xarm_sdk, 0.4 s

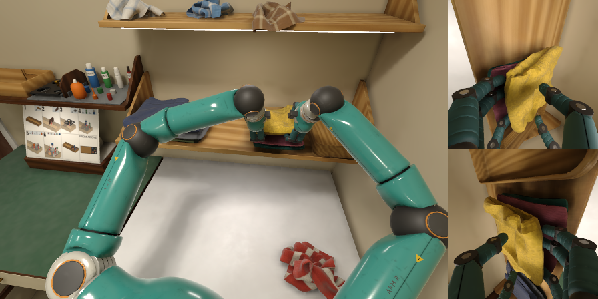R 658 -117 1209, 65 30 -70, -69 -15 -71, 53, tips 0 -34 145, 12 38 146, -12 34 146. L 627 -19 1208, 72 -1 -69, 69 15 71, 52, tips 0 34 145, 12 -37 147, -12 -33 146. Base. Camera -29 -133 1601, 75 28 -60, 34 -94 -1
right.set_servo_cartesian([657.8, -117.0, 1208.6, -134.6, 6.3, -71.5])
right.set_gripper_position(356)
right.move_thumb(0.0, -34.0, 145.4)
right.move_index(11.5, 38.2, 146.0)
right.move_middle(-11.5, 33.7, 146.5)
left.set_servo_cartesian([627.2, -18.7, 1208.4, 134.1, 6.4, 95.6])
left.set_gripper_position(353)
left.move_thumb(0.0, 34.5, 145.1)
left.move_index(11.5, -37.0, 146.6)
left.move_middle(-11.5, -33.0, 146.5)
base.move(0.0, 0.0, 0.0)

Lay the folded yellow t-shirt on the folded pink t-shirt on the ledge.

right.set_servo_cartesian([649.8, -119.0, 1207.7, -136.7, 6.7, -71.8])
right.set_gripper_position(362)
right.move_thumb(0.0, -34.4, 146.1)
right.move_index(11.5, 39.1, 147.3)
right.move_middle(-11.5, 32.7, 146.2)
left.set_servo_cartesian([619.1, -21.0, 1210.2, 136.3, 6.6, 95.8])
left.set_gripper_position(357)
left.move_index(11.5, -36.7, 147.2)
left.move_middle(-11.5, -33.3, 146.5)
base.move(-0.1, 0.1, 0.0)
